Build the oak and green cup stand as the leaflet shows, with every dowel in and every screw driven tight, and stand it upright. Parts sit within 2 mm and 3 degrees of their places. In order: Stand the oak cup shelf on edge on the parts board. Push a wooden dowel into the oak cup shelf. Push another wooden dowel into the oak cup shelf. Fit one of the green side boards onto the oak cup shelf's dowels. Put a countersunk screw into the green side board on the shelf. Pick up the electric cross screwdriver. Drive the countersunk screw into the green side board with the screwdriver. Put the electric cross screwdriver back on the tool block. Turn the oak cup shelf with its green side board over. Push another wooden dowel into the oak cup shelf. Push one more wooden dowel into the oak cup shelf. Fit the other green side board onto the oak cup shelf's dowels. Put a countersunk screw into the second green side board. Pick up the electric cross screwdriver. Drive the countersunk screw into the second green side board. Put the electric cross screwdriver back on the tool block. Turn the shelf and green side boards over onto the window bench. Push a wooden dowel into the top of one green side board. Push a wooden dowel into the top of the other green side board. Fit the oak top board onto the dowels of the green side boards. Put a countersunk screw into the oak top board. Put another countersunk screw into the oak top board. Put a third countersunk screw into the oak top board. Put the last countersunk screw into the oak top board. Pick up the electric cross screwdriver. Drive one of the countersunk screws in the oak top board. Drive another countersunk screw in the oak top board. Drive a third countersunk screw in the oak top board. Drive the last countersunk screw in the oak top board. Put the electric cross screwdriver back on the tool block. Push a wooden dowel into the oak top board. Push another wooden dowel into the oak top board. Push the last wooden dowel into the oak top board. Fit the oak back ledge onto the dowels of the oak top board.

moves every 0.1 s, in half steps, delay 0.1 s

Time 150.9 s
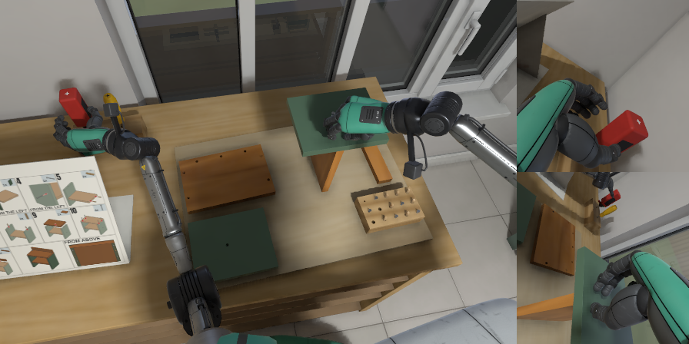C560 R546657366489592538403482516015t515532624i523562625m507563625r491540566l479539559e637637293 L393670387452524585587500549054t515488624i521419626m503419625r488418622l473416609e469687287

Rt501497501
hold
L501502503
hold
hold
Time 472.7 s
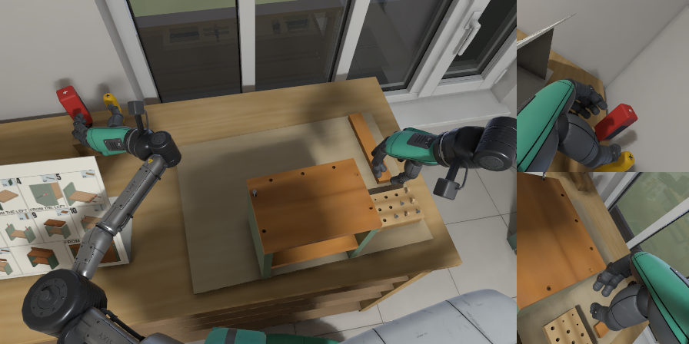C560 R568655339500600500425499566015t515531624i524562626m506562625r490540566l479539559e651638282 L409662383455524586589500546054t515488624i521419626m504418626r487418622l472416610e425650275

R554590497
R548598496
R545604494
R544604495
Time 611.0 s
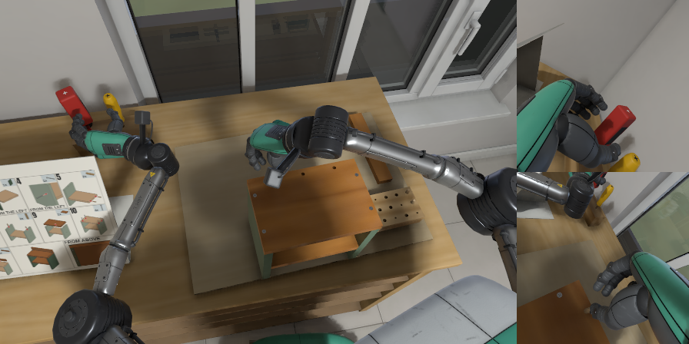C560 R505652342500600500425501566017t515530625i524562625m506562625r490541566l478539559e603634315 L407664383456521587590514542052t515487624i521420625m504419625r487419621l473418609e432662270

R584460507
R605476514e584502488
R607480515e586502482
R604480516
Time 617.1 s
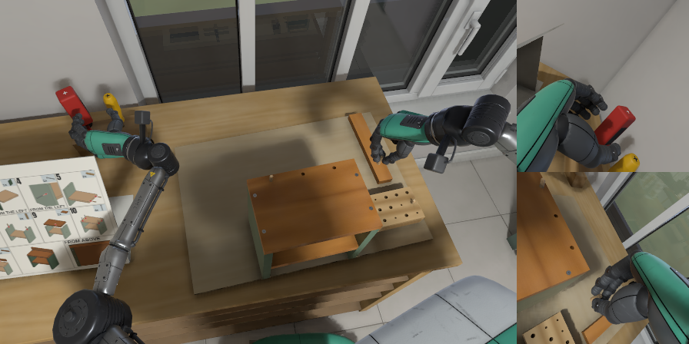C560 R564654350500600500425500566000t515539624i524555625m506552625r490540565l479539558e648642296 L408663383456521587590514542052t515487624i521420625m504419625r487419621l473418609e432662270

R404470485
R398480484
R397486482
R399490482e426478533
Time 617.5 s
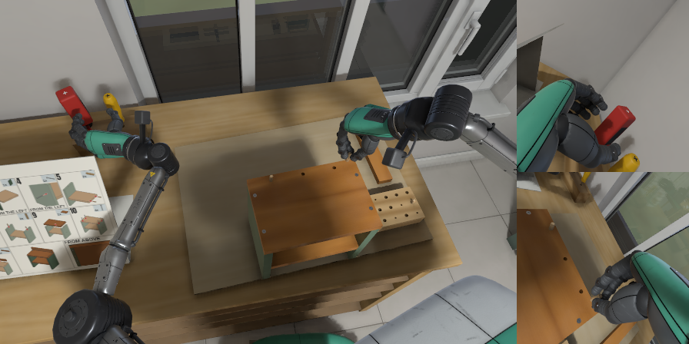C560 R544647347500600500425500566000t515539624i524555625m506552625r490540565l479539558e634638306 L408663383456521587590514542052t515487624i521420625m504419625r487419621l473418609e432662270

R414502485e440482523
R437514490
R466530494
R488538497
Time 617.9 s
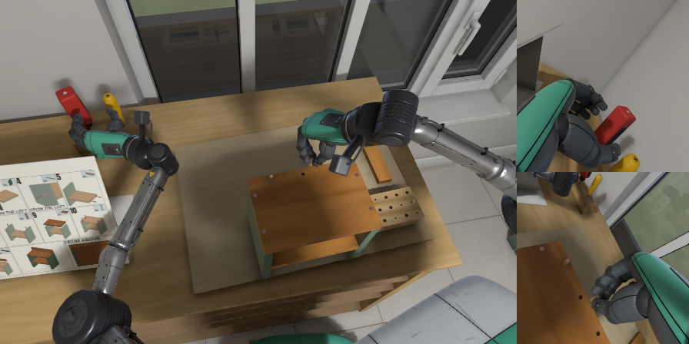C560 R526647344501600500425501566000t515539624i524555625m506552625r490540565l479539558e620635312 L407663383456521587590514542052t515487624i521420625m504419625r487419621l473418609e432662270

R499528497
hold
R500500500
hold
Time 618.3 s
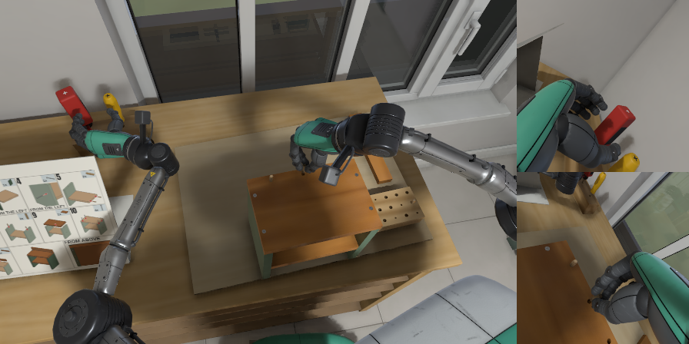C560 R525653343500600500425500566000t515539624i524555625m506552625r490540565l479539558e620638312 L408663383456521587590514542052t515487624i521420625m504419625r487419621l473418609e432662270

hold
hold
hold
R502498501
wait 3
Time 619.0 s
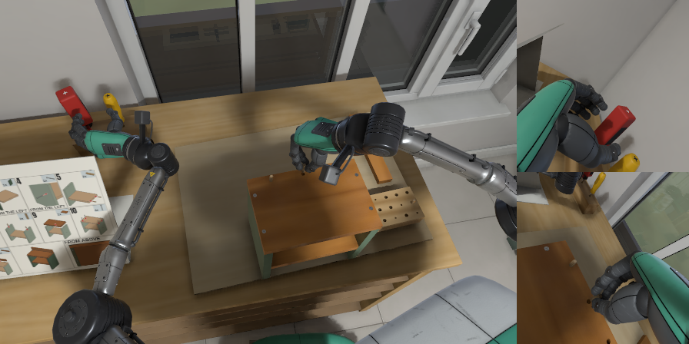C560 R525652343500600500425500566000t515539624i524555625m506552625r490540565l479539558e620638312 L408663383456521587590514542052t515487624i521420625m504419625r487419621l473418609e432662270

R501502498
R502506497
R502508497
R501506498
R501508498
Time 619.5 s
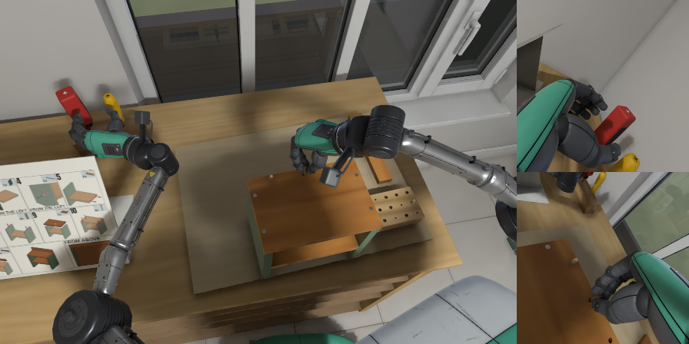C560 R525654343500600500425500566000t515539624i524555625m506552625r490540565l479539558e621638312 L408663383456521587590514542052t515487624i521420625m504419625r487419621l473418609e432662270

R501510498
R500512500
R500510500
hold
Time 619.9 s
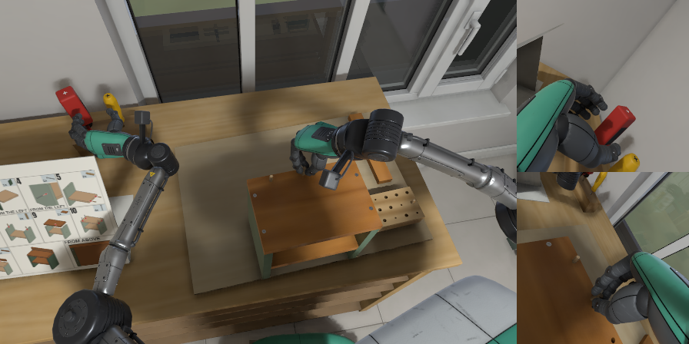C560 R525655343500600500425500566000t515539624i524554625m506552625r490540565l479539558e621639311 L408663383456521587590514542052t515487624i521420625m504419625r487419621l473418609e432662270

R499504497
hold
hold
hold
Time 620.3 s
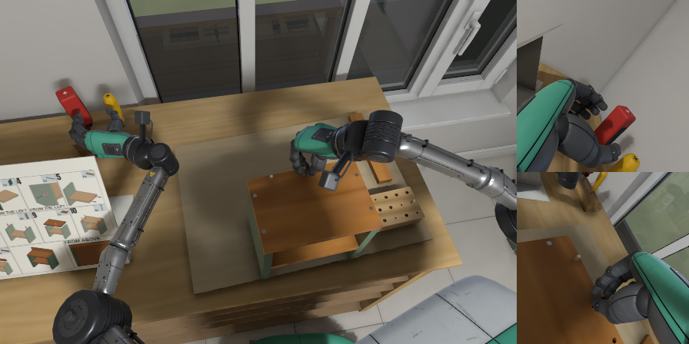C560 R525656343500600500425500566000t515539624i524554625m506552625r490540565l479539558e621640311 L408663383456521587590514542052t515487624i521420625m504419625r487419621l473418609e432662270

Rt500499500i500501500m500502500
Rt500495500i500505500m500507500r500500501l500500501
Rt500492500i500507500m500510501
Ri500507500m500510501
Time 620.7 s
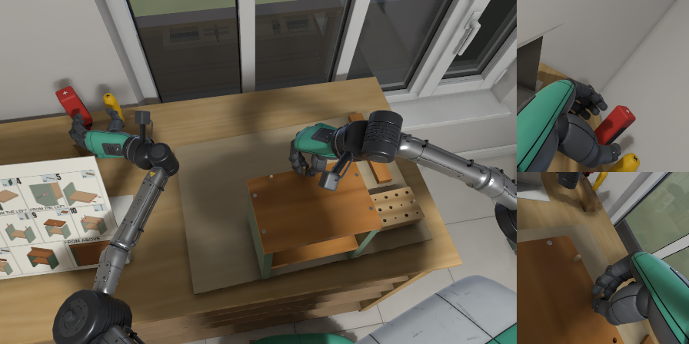C560 R525656343500600500425500566004t515537624i524557625m506555624r490540565l479539559e621640311 L408663383456521587590514542052t515487624i521420625m504419625r487419621l473418609e432662270

Ri500504500m500506500
Rm500502500
hold
R500496500
R500478500
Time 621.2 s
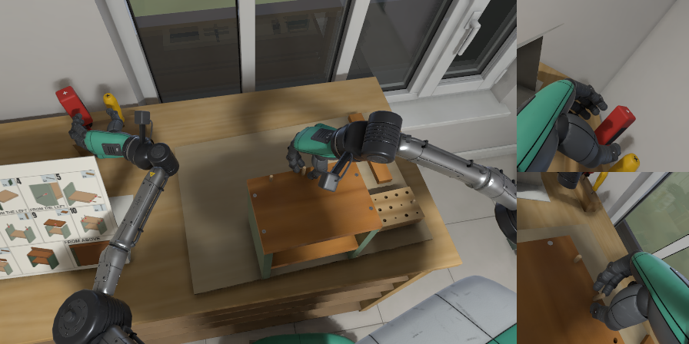C560 R525657343500600500425500566016t515531624i524562625m506563625r490540566l479539559e621640311 L408663383456521587590514542052t515487624i521420625m504419625r487419621l473418609e432662270

R499462502
R494468506
R488486511
R485498516
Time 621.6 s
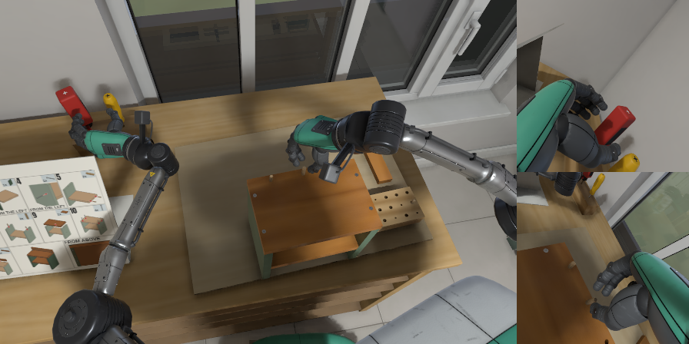C560 R524651344500600500425500566016t515531624i524562625m506563625r490540566l479539559e620637312 L408663383456521587590514542052t515487624i521420625m504419625r487419621l473418609e432662270

R485500516
R489508510
R496518502
R501524498
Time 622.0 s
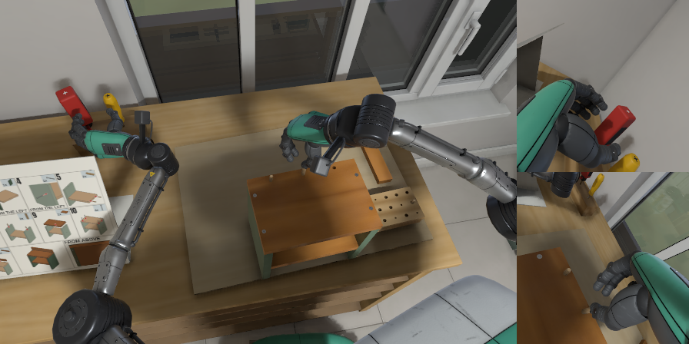C560 R521652346500600500425500566016t515531624i524562625m506563625r490540566l479539559e616637313 L408663383456521587590514542052t515487624i521420625m504419625r487419621l473418609e432662270

R503528499
R500534500
R499534502
R501514503
